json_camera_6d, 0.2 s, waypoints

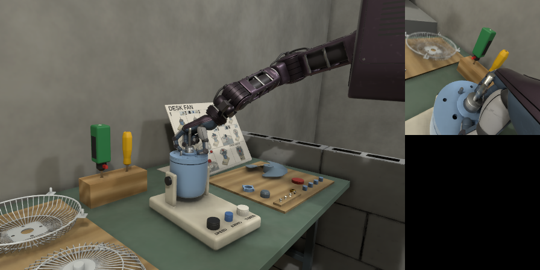R -37 52 749, -18 98 -10, -94 -15 31, 28, tips 12 12 91, 14 67 91, 5 38 53, -9 36 47, -19 35 43. Base. Camera 363, 4 -98 -20
{"arm": {"position": [-0.037, 0.052, 0.749], "rotation": [-0.284, -0.149, -0.947, -0.941, -0.146, 0.305], "gripper": 0.028, "thumb": [0.012, 0.012, 0.091], "index": [0.014, 0.067, 0.091], "middle": [0.005, 0.038, 0.053], "ring": [-0.009, 0.036, 0.047], "little": [-0.019, 0.035, 0.043]}, "base": [0.000, 0.000, 0.000]}

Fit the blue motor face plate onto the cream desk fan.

{"arm": {"position": [-0.037, 0.052, 0.749], "rotation": [-0.285, -0.148, -0.947, -0.941, -0.145, 0.305], "gripper": 0.033, "thumb": [0.012, 0.007, 0.092], "index": [0.014, 0.069, 0.091], "middle": [0.005, 0.038, 0.052], "ring": [-0.009, 0.036, 0.047], "little": [-0.018, 0.035, 0.043]}, "base": [0.000, 0.000, 0.000]}
